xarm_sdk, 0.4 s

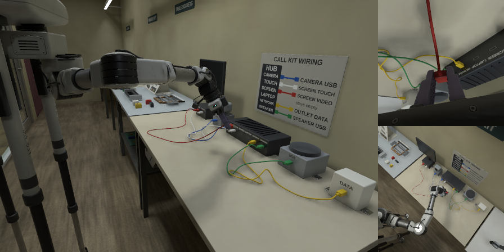R 852 -118 130, 48 -21 -85, 40 92 0, 20. Base. Camera 488 -894 425, 23 91 -34, 97 -24 2
arm.set_servo_cartesian([852.0, -118.4, 129.9, -179.9, 31.7, 156.6])
arm.set_gripper_position(154)
base.move(0.0, 0.0, 0.0)

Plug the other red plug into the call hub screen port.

arm.set_servo_cartesian([883.5, -62.4, 117.7, -179.9, 34.7, 173.7])
arm.set_gripper_position(0)
base.move(0.1, 0.1, 0.0)
